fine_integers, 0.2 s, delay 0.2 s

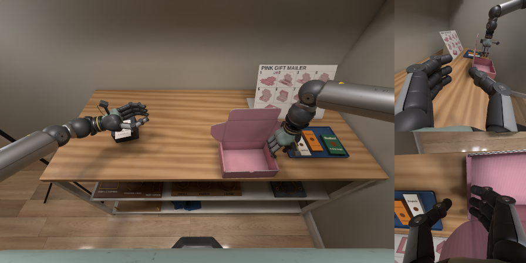R 514 -364 110, 1 -9 -100, -4 99 -9, 31, tips 0 -25 145, 23 26 147, 0 24 147, -23 24 147. L 587 212 257, 28 -96 0, -96 -28 -1, 30, tips 0 25 145, 23 -23 147, 0 -23 147, -23 -23 147. Base. Camera 131 1 718, 63 0 -78, 0 -100 0
51361,-36356,11031,-694,31312,-1433,3091,0,-2473,14480,2303,2649,14739,0,2388,14664,-2303,2362,14693,58666,21233,25663,14183,-10700,14234,2989,0,2475,14523,2303,-2281,14655,0,-2284,14683,-2303,-2313,14696,0,0,0

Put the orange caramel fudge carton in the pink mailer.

50915,-37123,12588,-6768,30654,-1107,6036,0,-4100,14488,2303,3959,14685,0,3910,14675,-2303,3936,14702,58723,21216,25599,14190,-10700,14232,3053,0,2512,14505,2303,-2288,14650,0,-2341,14678,-2303,-2322,14690,-17,1,0
